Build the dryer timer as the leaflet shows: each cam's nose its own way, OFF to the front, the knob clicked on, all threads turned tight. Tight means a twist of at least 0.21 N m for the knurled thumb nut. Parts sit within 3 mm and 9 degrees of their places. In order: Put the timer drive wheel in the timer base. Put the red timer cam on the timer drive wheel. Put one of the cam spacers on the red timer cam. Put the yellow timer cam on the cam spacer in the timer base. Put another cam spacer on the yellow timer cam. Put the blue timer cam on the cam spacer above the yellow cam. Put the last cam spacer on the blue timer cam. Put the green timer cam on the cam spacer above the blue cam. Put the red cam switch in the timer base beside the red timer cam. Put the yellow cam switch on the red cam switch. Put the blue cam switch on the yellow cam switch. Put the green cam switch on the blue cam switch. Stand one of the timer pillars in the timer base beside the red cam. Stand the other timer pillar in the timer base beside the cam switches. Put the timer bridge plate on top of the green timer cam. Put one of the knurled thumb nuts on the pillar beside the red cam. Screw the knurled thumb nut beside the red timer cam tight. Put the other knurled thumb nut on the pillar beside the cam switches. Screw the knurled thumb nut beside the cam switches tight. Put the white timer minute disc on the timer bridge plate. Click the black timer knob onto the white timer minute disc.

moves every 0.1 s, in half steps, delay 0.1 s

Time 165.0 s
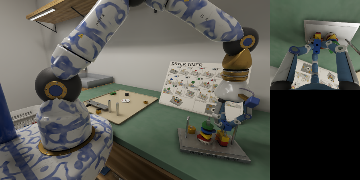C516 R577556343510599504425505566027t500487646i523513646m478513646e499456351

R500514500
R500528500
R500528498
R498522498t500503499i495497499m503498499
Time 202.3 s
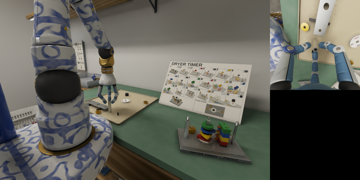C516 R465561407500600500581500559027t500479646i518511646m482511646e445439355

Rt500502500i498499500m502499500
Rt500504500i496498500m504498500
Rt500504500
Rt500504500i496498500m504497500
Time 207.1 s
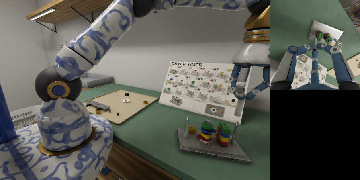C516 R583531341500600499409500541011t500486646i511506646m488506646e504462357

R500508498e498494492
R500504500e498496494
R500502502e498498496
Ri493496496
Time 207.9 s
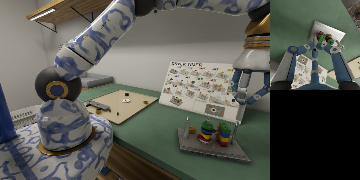C516 R584534341501600499409501541011t500486646i512506646m488506646e504461355

R498506498498498504500
R498510500
R498512500
R500512500
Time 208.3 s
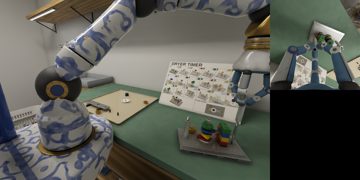C516 R584536340499600499408500540011t500486646i512506646m488506646e505462355

R500512500
hold
hold
R502506500i493498497
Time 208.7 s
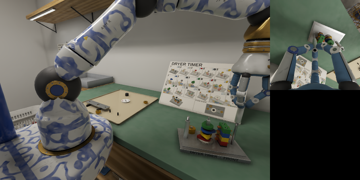C516 R583537340499600499408500540011t500486645i512506646m488506646e505462355

hold
hold
R500500500
R500492500
R502490500
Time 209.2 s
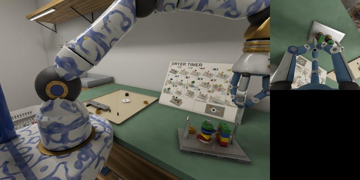C516 R583537340499600499408499540011t500486645i512506646m488507646e505462355

R500488500
R500492500
R500494500
hold
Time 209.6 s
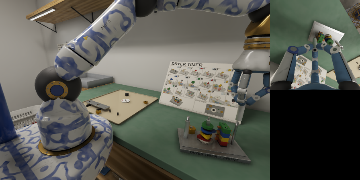C516 R584535340499600499408499540011t500486645i512506646m488507646e504462355

hold
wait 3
R500504500502502500500
R500508500
R500510500502500500500
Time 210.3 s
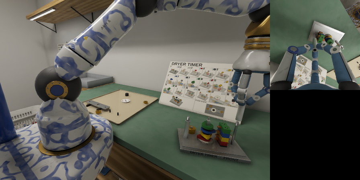C516 R584536340499600499409499541011t500486645i512506646m488507646e505462354

R500512502
R500514500t500504498i493499497m508494495
R500512500
R500506500
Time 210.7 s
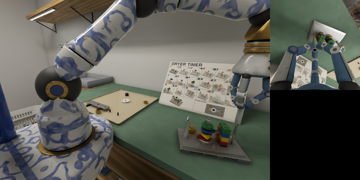C516 R584538340499600500409499541011t500486645i511506646m488506646e505462354

hold
R500500500
Rt500503500i496499499m507497497
R500502500
R500512500t500503499m507496496
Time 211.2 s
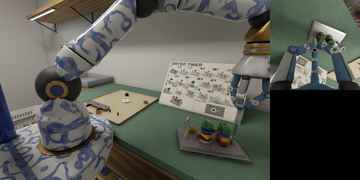C516 R584539340499600500409499541012t500486646i512507646m488506646e505462354

R500528500e504500490
R500548500e508502486
R500560498e510508486
R500564500e512510486
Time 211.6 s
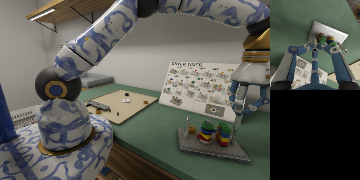C516 R584545340499600500409499540012t500486646i512507647m488506646e506463353

R500556500t500504498i494498497m508495496e512510486
R500542500t499505498i493498497m509495496e510506488
R500526500t500504498i495498497m507496496e506504490
Rt500501500i498499500m502499499
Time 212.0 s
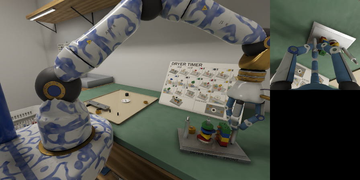C516 R584558341499600500409499540011t500486646i511507646m488506646e509465349

Rt500499500i501501500m499500500
R500500500t500498500i502501500m499501500
Rt500498500i502502500m499501500
Rt500497500i503502501m498501500
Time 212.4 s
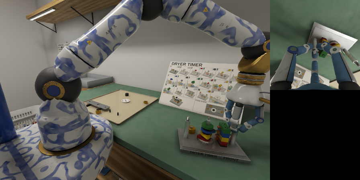C516 R584559340499600500409499540014t500485646i512506646m486507647e509465349

Rt500497500i504503501m497502500
Ri505504501
Ri505504501
Ri505504501
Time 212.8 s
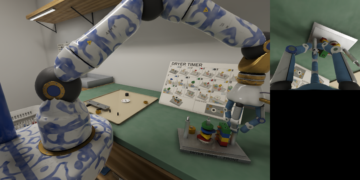C516 R584559340499600500409499540020t500481646i514507646m483509647e509465349

hold
Ri505505502
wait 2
R498486500i505506503
R494470502500502500500
R484448506500506500500i506506503
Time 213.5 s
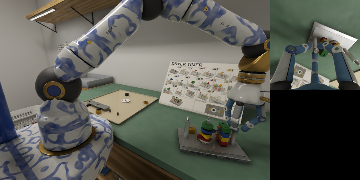C516 R584556341499600500409499541023t500481646i518509647m483509647e508464349

R472434516500510500500t500498500i506507501m498501500
R453444531500516500500t500492500i506504499m493504500
R431466543500524502500t500486500i508504498m489507500
R415488555500532502500t500483500i511505498m485509500
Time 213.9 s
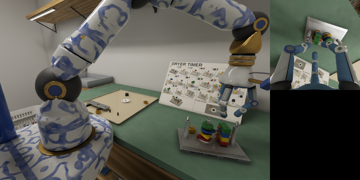C516 R573545347499600500415499552038t500474646i525516647m478512647e497454351

R407504560500534502500t500484500i512505499m486509500
R405510560500534502500
R405512560500536502500m495503500
R405512560500536502500
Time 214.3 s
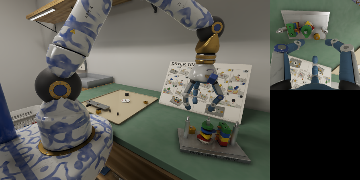C516 R555546358500600500429500570066t500459646i535520646m465520647e485447354

R407510560500534502500
R405512560500534502500
R403512562500534502500
R405510560500534502500
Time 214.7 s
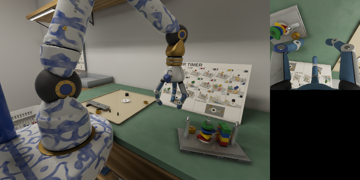C516 R534549372500600500450500587068t500458646i536521646m464521647e470441353

R407510560500534502500
R407512560500536502500
R405512560500536502500
R405510560500534502500
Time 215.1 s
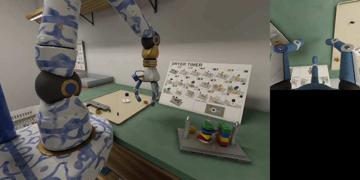C516 R513551385500600499475501597068t500458646i536521646m464521647e460439349

R407510560502534502500
R407512562502534502500
R405510562500534502500
R405510562500534502500
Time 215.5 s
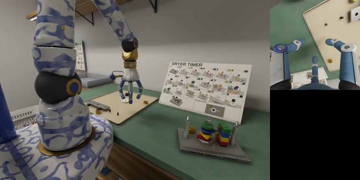C516 R492554398500600499501501600068t500458646i536521646m464521647e455438348

R405510560502536502500
R405510562502536502500
R405512562502534502500e481506538
R405512562500534502500
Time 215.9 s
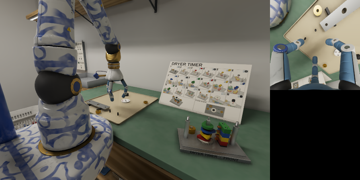C516 R468556412501600499530500595068t500458646i536521646m464521647e451439355

R405510562500534502500
R411510560502534502500
R419514553502530502500
R441524539502522502500
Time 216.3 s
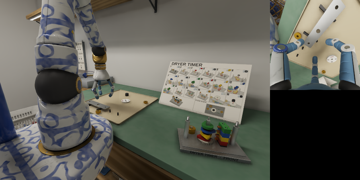C516 R449559425501600499553501585068t500458646i536521646m464521647e445441365

R464530527502514502500
R482526514
R494518506
R500512500
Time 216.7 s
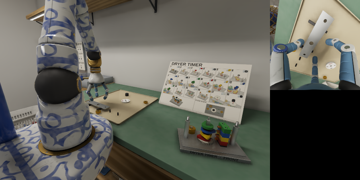C516 R444565428500600499558500581068t500458646i536521646m464521647e443444371

hold
hold
R500500500
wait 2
R502508500500502500500
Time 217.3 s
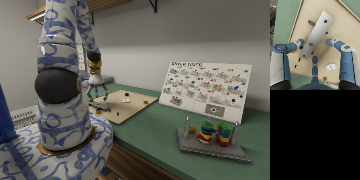C516 R444565428500600500558500581068t500458646i536521646m464521647e443444371

R502518500
R500526500
R500530500
R500526498
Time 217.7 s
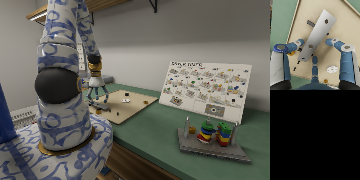C516 R444570428500600500559500581068t500458646i536521646m464521647e443445374

R500520500
hold
R500502500
hold
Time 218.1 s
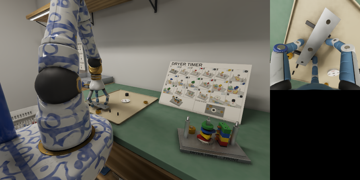C516 R444574428500600500559500581068t500458646i536521646m464521647e443447377

Rt500505500i496498500m505497500
hold
Ri496498500
Rt500505500i496498500m505497500
Ri496498500m505497500
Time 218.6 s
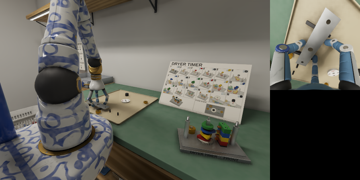C516 R444573428500600500559500581059t500462646i533519646m468518647e443447377

Rt500499500i496498500m505497500
Rt500499500i496498500m499500500
Ri496497500
Ri496497500
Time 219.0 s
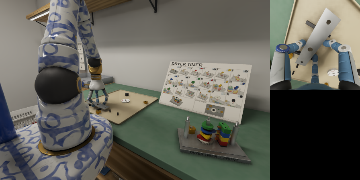C516 R444573428500600500559500581054t500462647i529517646m471517647e443447377

Ri496497500m499500500
Ri496497500
Rt500503499i498498499m504498499
Rt500508498i493495497m510495497
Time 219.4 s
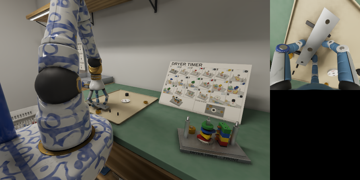C516 R444573428500600500559500581052t500462647i526515647m470517647e443447377

Rt500512497i489492495m514492495
Rt500512497i488492495
Rt500514497i490491496m507492497
Rt500514496i494491497m503493498
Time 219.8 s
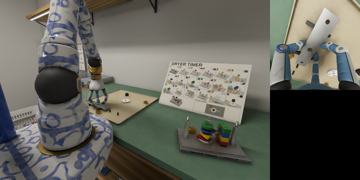C516 R444574428500600500559500581041t500464646i519515645m479515644e443447377

Rt500513497i496490498m502492499
hold
R500492500i497489497m502491499
R502480498i493492496m508494497
